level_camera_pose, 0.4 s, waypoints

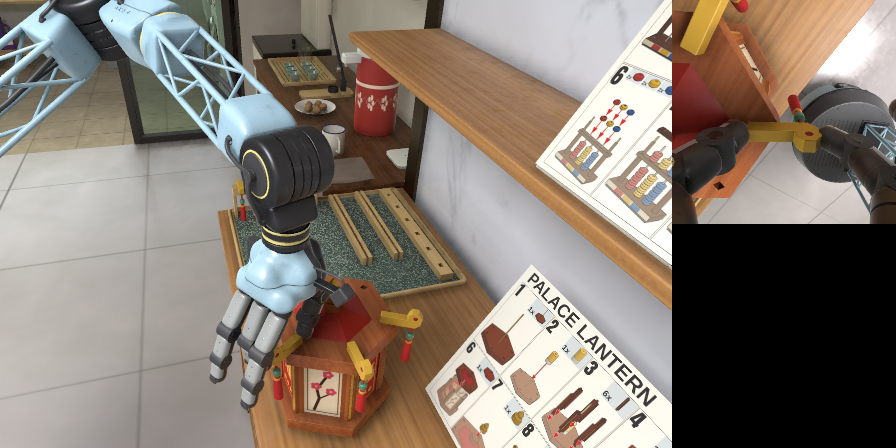R -56 537 482, -3 100 -4, -63 -5 -78, 57, tips 0 -42 175, 30 95 176, 0 38 177, -30 95 176. Base. Camera 1533, 2 57 82, 100 -3 0
R486634370497600496437495422057t500500500i500500500m500500500r500500500 B500500500

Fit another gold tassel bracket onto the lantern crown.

R486634370495600496437494423045t500499500i500501500
